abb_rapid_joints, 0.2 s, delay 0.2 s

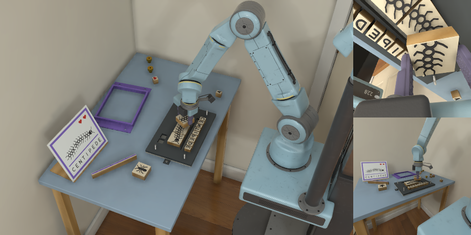R joints 12 30 19 127 -29 30 -45, 454 18 79, 0 0 -100, 87 -49 0, 51. Torso joints 461. Base. Camera 34 1140 1331, 27 -64 -72, -92 -39 0
MoveAbsJ [12.2,29.8,18.6,127.3,-28.9,30.1,-44.8], vmax, fine, tool0;
g_MoveTo 51.2;
Set_torso [461.3];
Set_base [0.0,0.0,0.0];

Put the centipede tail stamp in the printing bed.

MoveAbsJ [23.0,33.1,24.0,126.7,-38.6,30.2,-71.3], vmax, fine, tool0;
g_MoveTo 41.7;
Set_base [0.0,-0.1,0.0];
